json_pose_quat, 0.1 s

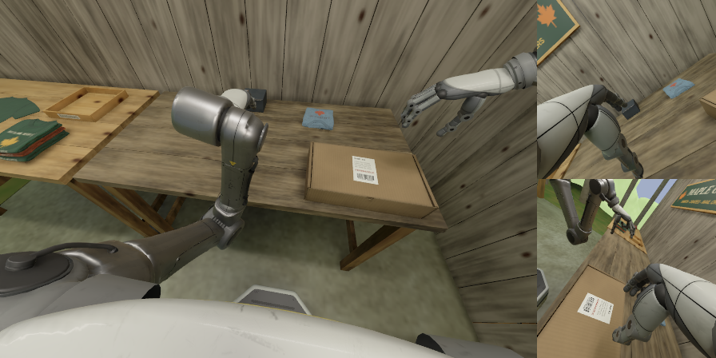R 580 -333 255, 4 12 -99, 24 96 13, 72, tips 11 6 134, 25 95 136, 7 95 135, -11 96 132. L 554 136 232, 42 0 -91, -91 0 -42, 104, tips 9 10 133, 25 -112 135, 7 -113 135, -11 -43 71. Base. Head 9 52. Camera 129 9 536, 61 9 -79, 15 -99 0
{"right": {"position": [0.580, -0.333, 0.255], "rotation": [0.012, 0.121, 0.991, 0.062], "gripper": 0.072, "thumb": [0.011, 0.006, 0.134], "index": [0.025, 0.095, 0.136], "middle": [0.007, 0.095, 0.135], "ring": [-0.011, 0.096, 0.132]}, "left": {"position": [0.554, 0.136, 0.232], "rotation": [0.153, -0.690, 0.690, -0.154], "gripper": 0.104, "thumb": [0.009, 0.010, 0.133], "index": [0.025, -0.112, 0.135], "middle": [0.007, -0.113, 0.135], "ring": [-0.011, -0.043, 0.071]}, "base": [0.000, 0.000, 0.000], "head": [0.150, 0.900]}

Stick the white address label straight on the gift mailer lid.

{"right": {"position": [0.576, -0.343, 0.264], "rotation": [0.010, 0.128, 0.990, 0.066], "gripper": 0.081, "thumb": [0.010, 0.001, 0.134], "index": [0.025, 0.101, 0.136], "middle": [0.007, 0.101, 0.135], "ring": [-0.011, 0.101, 0.132]}, "left": {"thumb": [0.008, 0.010, 0.133], "ring": [-0.011, -0.044, 0.071]}}
